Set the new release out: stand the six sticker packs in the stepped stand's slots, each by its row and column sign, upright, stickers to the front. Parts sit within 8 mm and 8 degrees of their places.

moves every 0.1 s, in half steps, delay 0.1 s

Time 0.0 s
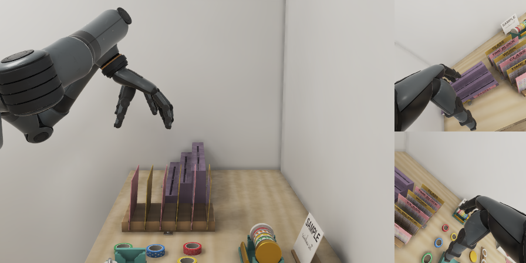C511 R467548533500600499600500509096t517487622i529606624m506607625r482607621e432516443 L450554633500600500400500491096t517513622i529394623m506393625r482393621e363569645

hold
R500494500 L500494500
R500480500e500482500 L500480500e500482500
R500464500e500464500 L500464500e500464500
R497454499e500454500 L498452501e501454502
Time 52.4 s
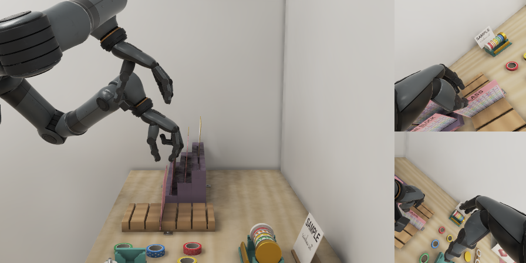C511 R467533533500600499600500509096t517487622i529606623m506607625r482607621e432500443 L476579574500600500400500499021t517472624i525434625m506434625r487460567e386566626

L499516496
hold
hold
L500500500
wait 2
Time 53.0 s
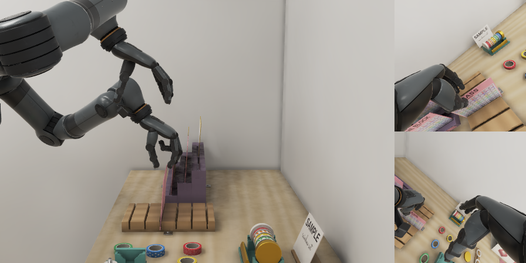C511 R467533533500600499600500509096t517487622i529606623m506607625r482607621e432500443 L476582573500600500400500499021t517472624i525434625m506434625r487460567e384568625

L500514500t500495500i500503500m500503500
L500530500t500493500i500505500m500505500
L500538500i499505500m500506500
L498540501t500494500i499506500m500506500
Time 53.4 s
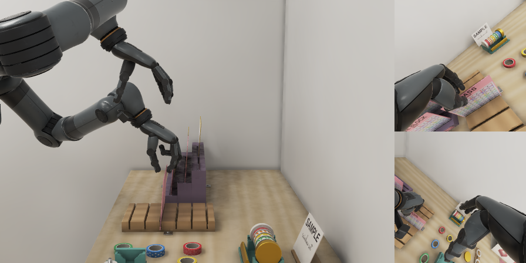C511 R467533533500600499600500509096t517487622i529606623m506607625r482607621e432500443 L476586573500600500400500499013t517468624i525438625m506438625r487460567e383568625

L497530499t500494500i499506500m500506500
L500518500t500494500i499506500m500506500
Lt500494500i499506500m500506500
Lt500496499i500502499m500502499
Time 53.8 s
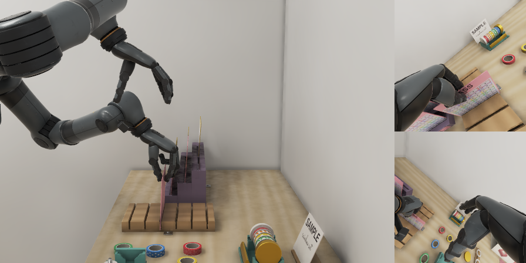C511 R467533533500600499600500509096t517487622i529606623m506607625r482607621e432500443 L476592573500600500400500499000t517461624i524444625m506445625r487460567e381570625

L500498500t501491497i500504498m500503498r500500499
L500494500t502485494i500506497m500506496r500500497
L500482500t502484493i499508497m500507496
L500472500t502484494i499509497m500508496r500500497
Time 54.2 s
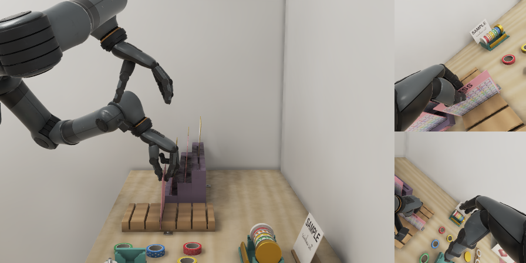C511 R467533533500600499600500509096t517487622i529606623m506607625r482607621e432500443 L476591573500600500400500499000t517459624i524445625m506445625r487459565e381570625

L500466500r500500497
L499464498r500500497
L497472499r500500497
L500484500
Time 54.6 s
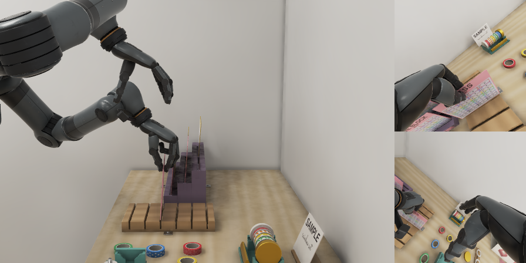C511 R467533533500600499600500509096t517487622i529606623m506607625r482607621e432500443 L476584573500600500400500499000t517459624i524446625m506446624r487459561e383568625

L501492502r500499497
hold
hold
Lr500499498
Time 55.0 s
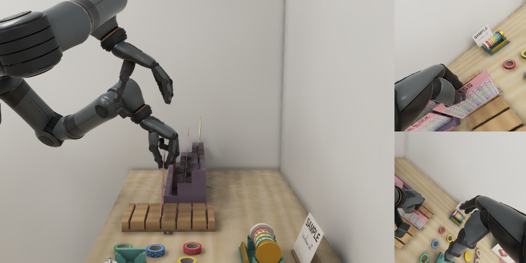C511 R467533533500600499600500509096t517487622i529606623m506607625r482607621e432500443 L476582573500600500400500499000t517459624i524446625m506446624r487458558e384568625

L500498500
L500482500
L499462503e515486507
L500434513
L503412525
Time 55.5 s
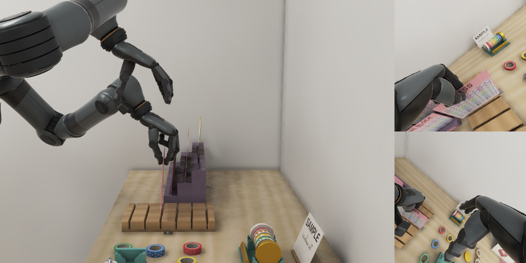C511 R467533533500600499600500509096t517487622i529606623m506607625r482607621e432500443 L476579574500600500400500499000t517459624i524446625m506446624r486458557e386567625

L505406537502502499500
L509410548
L515416558502500499500
L523424566503502497500
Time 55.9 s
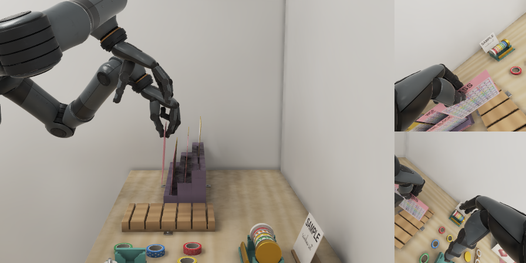C511 R467533533500600499600500509096t517487622i529606623m506607625r482607621e432500443 L477559581501600500400501500000t517459624i524446625m506446624r486458557e392560628

L529436572505502496500
L536446578505502496500
L544464584505502496500
L551482585504502494500
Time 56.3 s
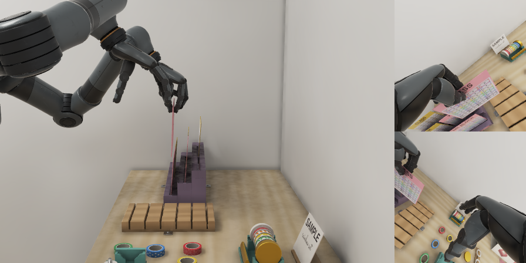C511 R467533533500600499600500509096t517487622i529606623m506607625r482607621e432500443 L483545597503600503400503501000t517459624i524446625m506446624r486458557e395553632

L553504583
L552522581503502497500
L547546574
L539562564
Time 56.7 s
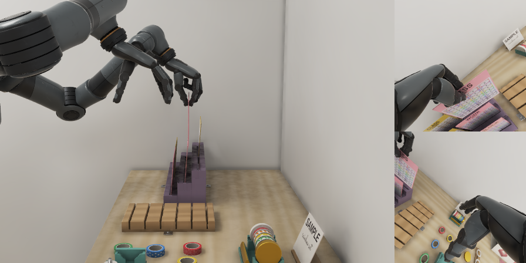C511 R467533533500600499600500509096t517487622i529606623m506607625r482607621e432500443 L494545616505600505400505503000t517459624i524446625m506446624r486458557e396548635

L523568545
L512564526
L504548509
L500528500
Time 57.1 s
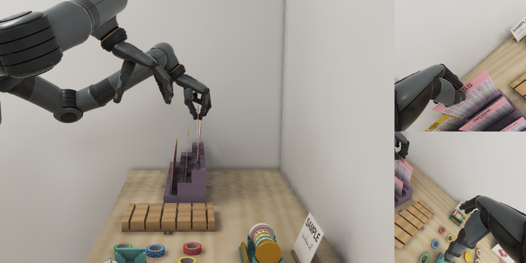C511 R467533533500600499600500509096t517487622i529606623m506607625r482607621e432500443 L500558627505600506400505503000t517459624i524446625m506446624r486458557e393551635

L497514499
L500506500
L500502500
hold
